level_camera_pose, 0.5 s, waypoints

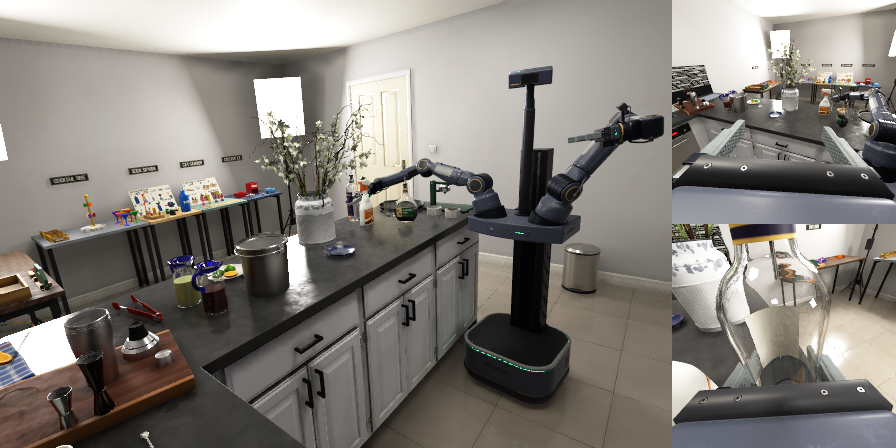R 53 431 2185, -84 38 -38, -41 1 91, 73. L 881 100 1362, -93 11 34, 35 10 93, 110. Base. Camera 1466, -2 25 97, 100 8 0
R513608796416538462459501591073 L720525590407511534535510593110 B500500500

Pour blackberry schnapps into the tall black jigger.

R518583796416538461458500591064 L721525590407511534535510593110
